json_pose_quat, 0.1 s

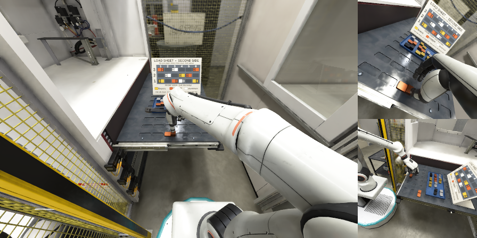R 509 191 72, 0 3 -100, 100 -1 0, 33, tips 21 40 176, 34 94 178, 9 94 178, -14 59 84, -31 57 77. Base. Head 0 42. Camera 23 157 562, 74 0 -67, 0 -100 0
{"arm": {"position": [0.509, 0.191, 0.072], "rotation": [0.013, -0.710, -0.704, -0.011], "gripper": 0.033, "thumb": [0.021, 0.040, 0.176], "index": [0.034, 0.094, 0.178], "middle": [0.009, 0.094, 0.178], "ring": [-0.014, 0.059, 0.084], "little": [-0.031, 0.057, 0.077]}, "base": [0.000, 0.000, 0.000], "head": [0.002, 0.732]}

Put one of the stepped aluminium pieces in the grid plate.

{"arm": {"position": [0.554, 0.186, 0.084], "rotation": [0.010, -0.713, -0.701, -0.008], "gripper": 0.034, "thumb": [0.022, 0.039, 0.176], "middle": [0.009, 0.094, 0.177], "ring": [-0.014, 0.059, 0.090], "little": [-0.030, 0.057, 0.082]}}
